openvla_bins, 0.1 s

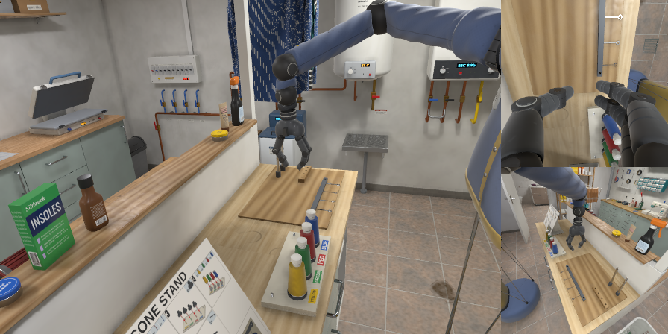R 163 -17 1333, 14 91 38, 89 6 -45, 38, tips 0 -31 177, 15 29 178, -15 30 178. Base. Camera 1600, -7 -92 -39

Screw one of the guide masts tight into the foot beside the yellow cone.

125 117 148 127 115 122 63 128 128 128 128 128 128 128 128 128 128 128 128
